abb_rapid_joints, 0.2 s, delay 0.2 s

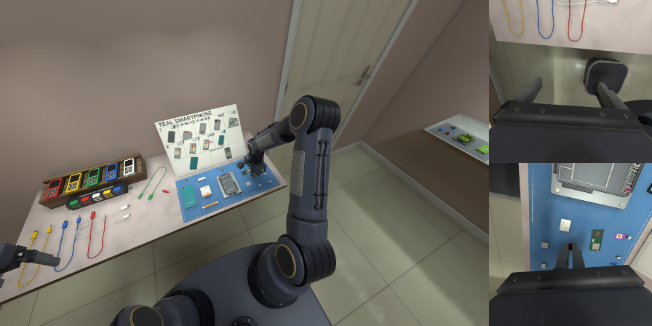R joints 8 41 -4 99 -26 37 -97, 485 -277 40, 4 2 -100, 96 28 5, 7. L joints 31 4 -5 101 -17 63 -30, 324 469 225, 0 0 -100, 0 -100 0, 110. Torso joints 528. Base. Head -24 50. Camera 43 -31 736, 59 -26 -76, -40 -92 0
T_ROB_R: MoveAbsJ [8.0,41.3,-4.1,99.0,-26.2,36.6,-96.7], vmax, fine, tool0;
T_ROB_R: g_MoveTo 6.8;
T_ROB_L: MoveAbsJ [31.3,4.3,-5.3,101.3,-17.5,63.3,-30.1], vmax, fine, tool0;
T_ROB_L: g_MoveTo 110.0;
Set_torso [528.2];
Set_base [0.0,0.0,0.0];
Set_head [-23.8,49.8];

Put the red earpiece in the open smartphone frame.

T_ROB_R: MoveAbsJ [-2.8,47.1,-5.3,93.6,-22.9,34.0,-79.5], vmax, fine, tool0;
T_ROB_R: g_MoveTo 4.3;
Set_base [-0.1,0.0,0.0];
